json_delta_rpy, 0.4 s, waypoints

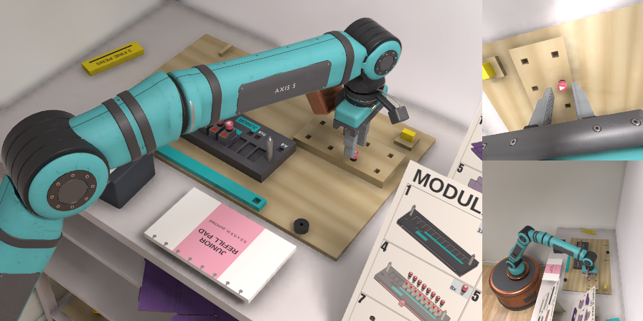R 857 -369 889, 0 0 -100, -100 7 0, 30. Camera -62 -721 1820, 59 39 -71, 55 -84 -1

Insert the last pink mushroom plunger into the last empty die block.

{"arm": {"position": {"x": 0.1, "y": 0.3, "z": -17.1}, "rotation": {"roll": 0.0, "pitch": 0.1, "yaw": 0.0}}}
